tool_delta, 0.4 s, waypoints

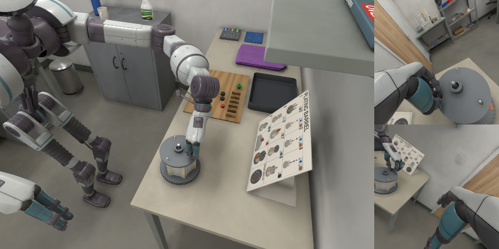R -361 504 194, 0 100 0, 96 0 -27, 119, tips 21 -14 152, 30 130 154, 6 130 155. L 18 689 505, 1 100 0, 16 0 99, 17, tips 22 -39 153, 34 -77 154, 8 -76 154. Base. Camera 844, -1 73 68, 100 2 0

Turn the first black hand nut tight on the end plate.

R500500500500500500500i500500500m500500500 L499500500500501545487t500501500i500499500m500499500 B500500500
